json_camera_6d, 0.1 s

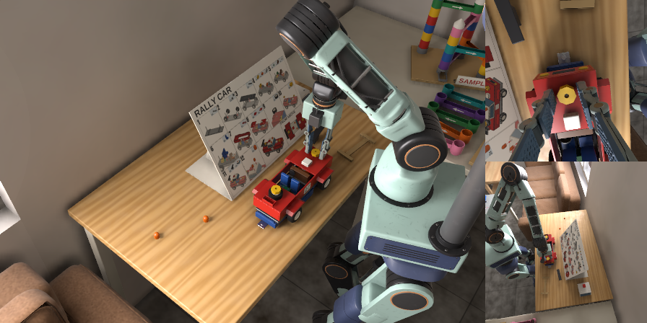R 218 -37 1456, -1 69 73, 83 41 -38, 34. Base. Camera 1138, 1 -69 -73
{"arm": {"position": [0.218, -0.037, 1.456], "rotation": [0.555, -0.602, 0.575, 0.832, 0.408, -0.376], "gripper": 0.034}, "base": [0.000, 0.000, 0.000]}

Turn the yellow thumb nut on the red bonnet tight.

{"arm": {"position": [0.218, -0.037, 1.455], "rotation": [0.100, -0.723, 0.684, 0.995, 0.080, -0.061], "gripper": 0.034}, "base": [0.000, 0.000, 0.000]}
